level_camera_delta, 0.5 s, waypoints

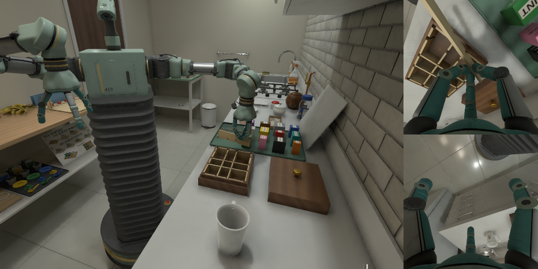R -422 250 624, -1 100 0, 96 1 27, 142, tips 0 -82 146, 71 41 146, -71 41 146. L 183 407 807, -1 100 0, 60 0 80, 0, tips 0 11 146, 4 -4 145, -6 -4 144. Base. Camera 533, 1 44 90, 100 -1 0

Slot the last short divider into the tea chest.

R500500500500500500499t500500500i500500500m500500500 L501527458500463500526t500476485i473517474m526517477 B500500500
